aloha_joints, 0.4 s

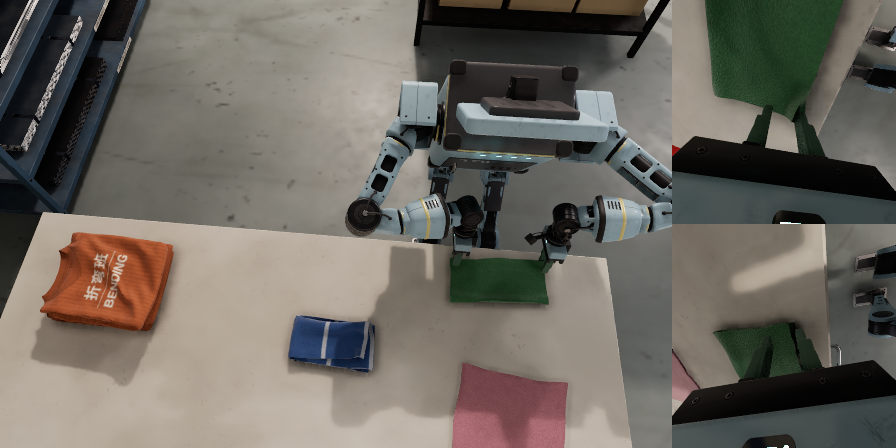R joints 106 28 -98 133 -120 92 17, 364 -79 856, 27 -1 -96, -96 0 -27, 33. L joints 117 52 -110 142 58 -78 5, 365 194 854, 26 -1 -96, -96 0 -26, 33. Torso joints 407. Base. Camera 1071 -351 2418, -45 -7 -89, -10 99 -3
[2.036, 0.904, -1.926, 2.478, 1.015, -1.358, 0.096, 0.30, 1.848, 0.482, -1.703, 2.319, -2.101, 1.609, 0.290, 0.30, 0.407, 0.000, 0.000, 0.000]

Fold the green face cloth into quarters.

[2.119, 0.910, -1.840, 2.462, 1.230, -1.404, 0.245, 0.30, 1.912, 0.516, -1.608, 2.332, -1.935, 1.635, 0.245, 0.30, 0.407, 0.000, 0.000, 0.000]
